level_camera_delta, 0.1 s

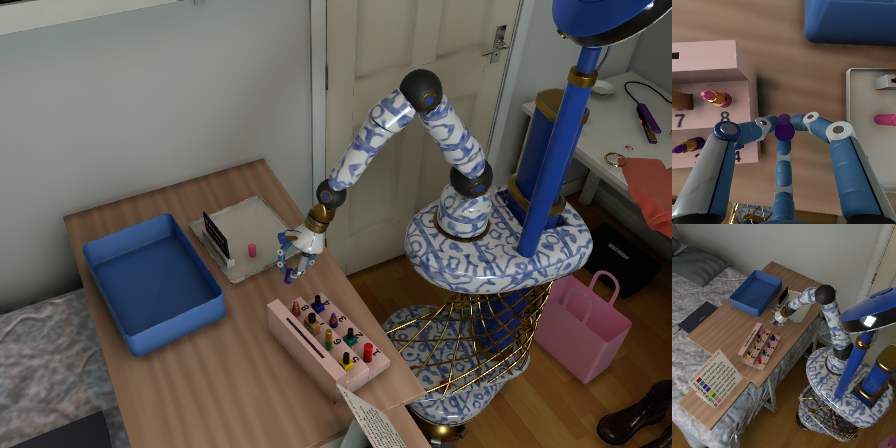R -99 1221 1089, -41 87 -26, -14 23 96, 15, tips 0 -15 145, 14 8 145, -14 8 145. Base. Camera 1326, 1 69 72, 100 -2 0

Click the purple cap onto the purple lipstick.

R537488463504495493485t500520488i475484482m525486481 B500500500
